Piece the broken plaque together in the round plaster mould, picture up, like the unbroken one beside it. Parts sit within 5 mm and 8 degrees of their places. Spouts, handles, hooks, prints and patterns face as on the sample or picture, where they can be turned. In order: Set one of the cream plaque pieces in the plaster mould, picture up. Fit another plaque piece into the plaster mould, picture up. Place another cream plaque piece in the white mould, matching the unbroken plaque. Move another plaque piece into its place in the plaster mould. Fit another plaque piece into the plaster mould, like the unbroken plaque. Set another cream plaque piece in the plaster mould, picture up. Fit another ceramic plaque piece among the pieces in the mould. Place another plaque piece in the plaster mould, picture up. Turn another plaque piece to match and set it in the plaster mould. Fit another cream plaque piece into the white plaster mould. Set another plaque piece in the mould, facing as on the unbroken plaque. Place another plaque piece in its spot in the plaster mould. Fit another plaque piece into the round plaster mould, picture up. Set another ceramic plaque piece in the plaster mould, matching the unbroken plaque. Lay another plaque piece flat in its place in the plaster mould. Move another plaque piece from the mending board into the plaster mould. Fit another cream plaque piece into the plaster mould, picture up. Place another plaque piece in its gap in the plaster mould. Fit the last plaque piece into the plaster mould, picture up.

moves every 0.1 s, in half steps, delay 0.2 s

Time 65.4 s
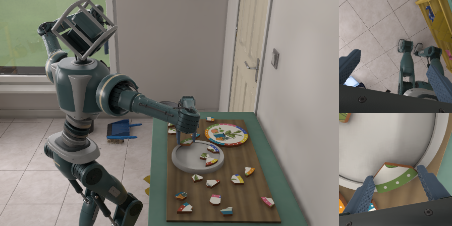C529 R524754631499600500406499467070e520683558 L406672734500600500571500429110e336646737

R500502500500502498500
R500504502
R500508502500500500500
R500510500
R500510500
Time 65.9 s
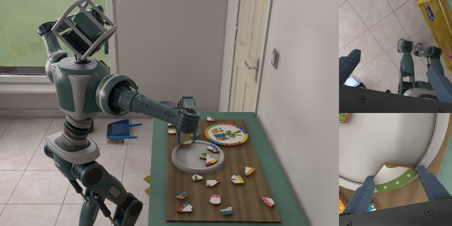C529 R524754632500600500405500468070e520683558 L406672734500600500571500429110e336646737

R500508500
R500508500
R500508500
R500508500
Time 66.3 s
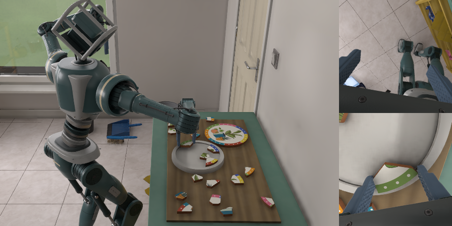C529 R524757631500600500405500468070e520684559 L406672734500600500571500429110e336646737

R500508500
R500508500
hold
R500500500
